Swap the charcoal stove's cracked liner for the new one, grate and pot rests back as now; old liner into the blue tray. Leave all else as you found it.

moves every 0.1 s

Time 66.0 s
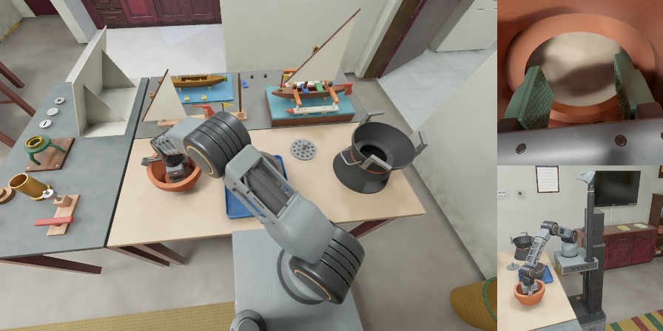C558 R433676351497600499475500597059e486574307 E495557

hold
hold
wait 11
R501485498
R501476498
R500461499
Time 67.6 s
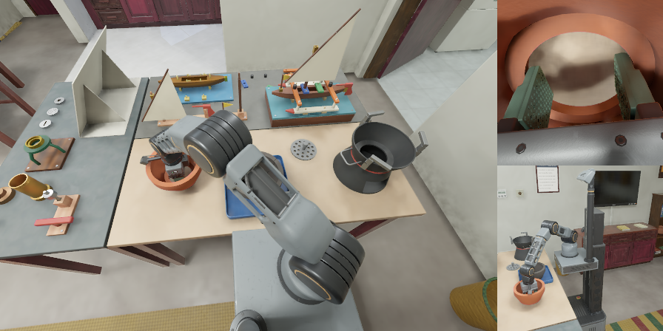C558 R433674351497600499475500597059e487573307 E495557

R502450499
R510442500
R521442500
R536450501
R548461501
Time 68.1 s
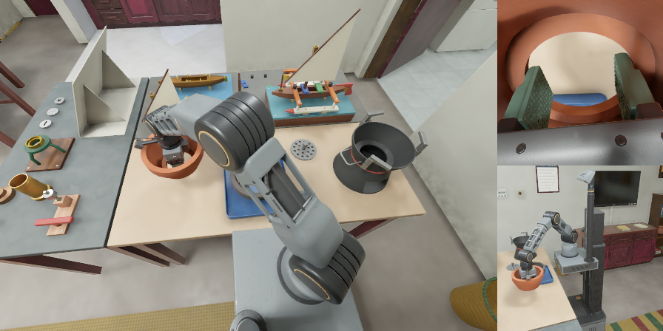C558 R441651352496600499475500597059e497558301 E495557

R556472501
R557477502
R558479502
R559480502
R558480502
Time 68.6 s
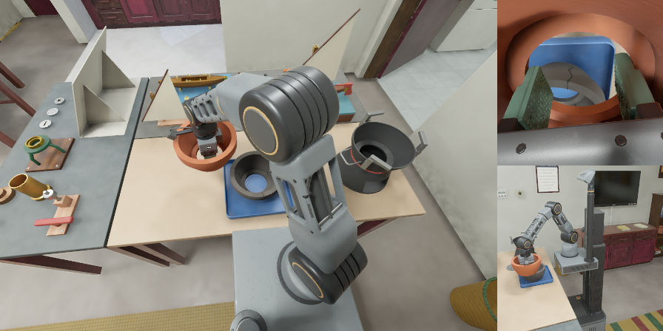C558 R470642353496600499475500597059e514545296 E495557

R558480503
R559480503
R559480502
R559481501
R558481502
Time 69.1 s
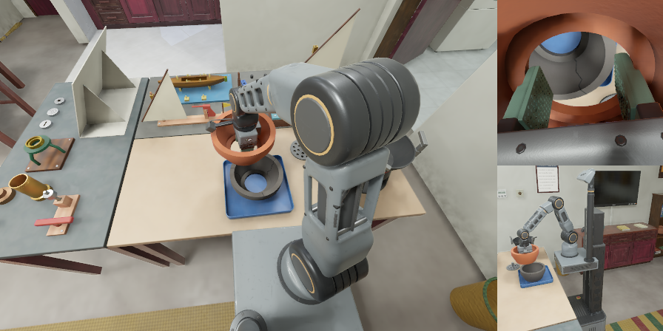C558 R499636355496600499475500597059e528538289 E495557

R559481502
R558480502
R558481502
R558481503
R558481502
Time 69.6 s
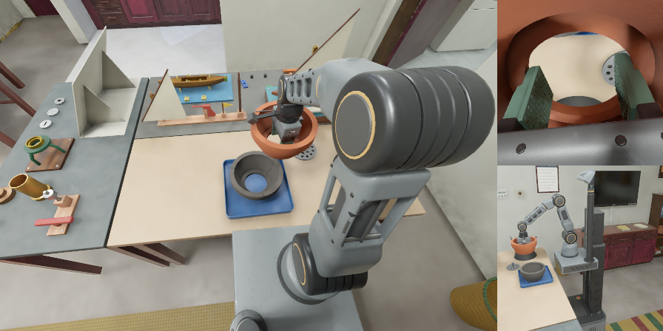C558 R529630356496600499475500597059e537536283 E495557

R558480502
R558480502
R558481503
R559481502
R558481502
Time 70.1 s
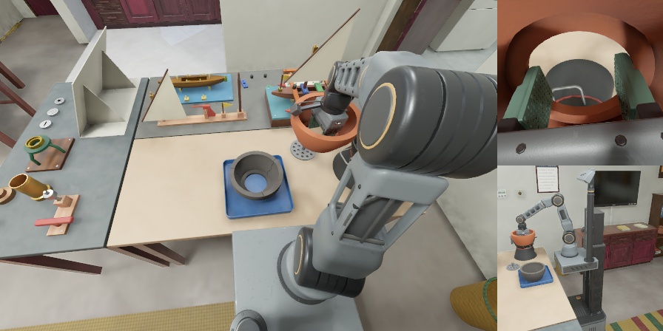C558 R559623358496600499475500597059e543536283 E495557

R558481502
R558481502
R558481502
R558480502
R558483502
